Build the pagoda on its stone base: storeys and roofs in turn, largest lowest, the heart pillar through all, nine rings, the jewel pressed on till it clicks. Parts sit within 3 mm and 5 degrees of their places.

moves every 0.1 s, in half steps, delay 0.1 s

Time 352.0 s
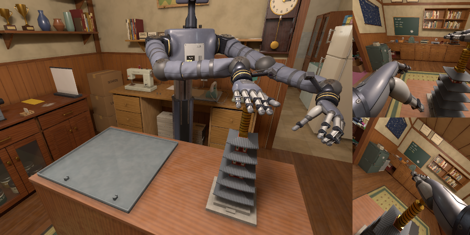C525 R553556363495588453490453412029t556604575i526641600m504654601r482645597l460623585e485532444 L604570374433571478498528596096t515512623i521394624m504394625r487393622l472396602e611535481

hold
R500508498
R500514496
R500518496
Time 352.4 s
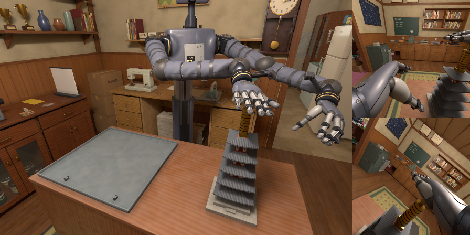C525 R553556363495588453490453412029t556604575i526641600m504654601r482645597l460623585e485533444 L604570374433571478498528596096t515512623i521394624m504394625r487393622l472396602e611535481

R498526494
R498532492
R500538492
R500538492
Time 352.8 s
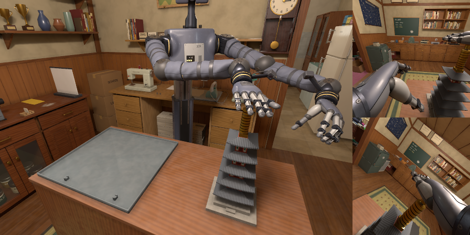C525 R553557363495588453490453412029t556604575i526641600m504654601r482645597l460623585e486533444 L604570375433571478498528596096t515512623i521394624m504394625r487393622l472396602e611535481

hold
hold
R498526496
R496518498
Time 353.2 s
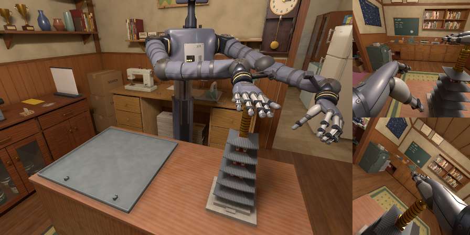C525 R553557363495589454491454412029t556604575i526641600m504654601r482645597l460623585e486533444 L604570375433571478498528596096t515512623i521394624m504394625r487393622l472396602e611535481

R496508498e492496496
R498502500
R500500502
hold
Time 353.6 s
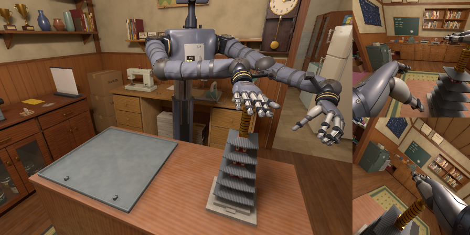C525 R553556363495589454490454412029t556604575i526641600m504654601r482645597l460623585e485532443 L604570374433571478498528596096t515512623i521394624m504394625r487393622l472396602e612535481

hold
hold
hold
hold
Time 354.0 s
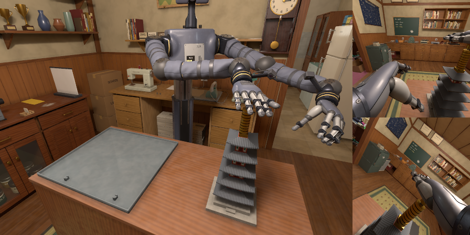C525 R553556363495588454490453412029t556604575i526641600m504654601r482645597l460623585e485532443 L604570374433571478498528596096t515512623i521394624m504394625r487393622l472396602e612535481

R500500498
R500498498
R500496500
R500494500
R498492500
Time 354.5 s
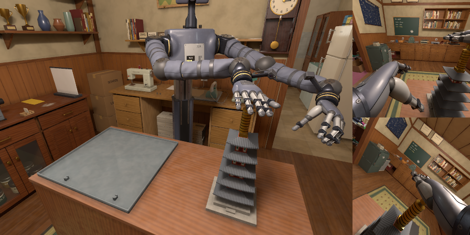C525 R553556363495588454490453412029t556604575i526641600m504654601r482645597l460623585e485532443 L604570374433571478498528596096t515512623i521394624m504394625r487393622l472396602e612535481

R500490500
R500482500
R498470502
R494454504
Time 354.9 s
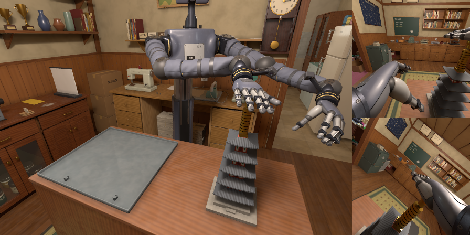C525 R553553363495588453490453412029t556604575i526641600m504654601r482645597l460623585e485530443 L604570374433571478498528596096t515512623i521394624m504394625r487393622l472396602e612535481

R484442508
R456452522
R428472536
R410486541e402510495
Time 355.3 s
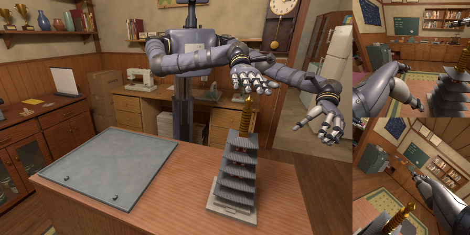C525 R546542366495588453490453412029t556604575i526641600m504654601r482645597l460623585e474528441 L605570374433571478498528596096t515512623i521394624m504394625r487393622l472396602e612535481

R406494543e398506501
R408498545
R414500545
R424500539
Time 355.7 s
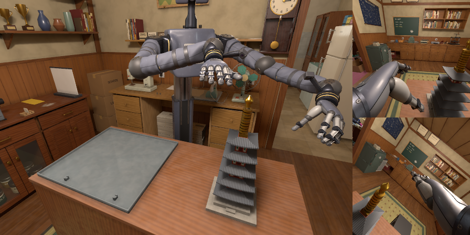C525 R524540377495588453490453412029t556604575i526641600m504654601r482645597l460623585e453531443 L604570374433571478498528596096t515512623i521394624m504394625r487393622l472396602e611535481

R436500532
R452502524
R466500516
R484500508
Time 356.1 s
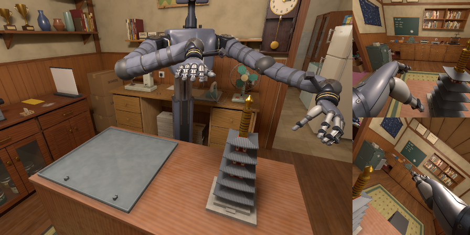C525 R512540383495588453490453412029t556604575i526641600m504654601r482645597l460623585e441532446 L604570374433571478498528596096t515512623i521394624m504394625r487393622l472396602e611535481

hold
R500500500
hold
hold
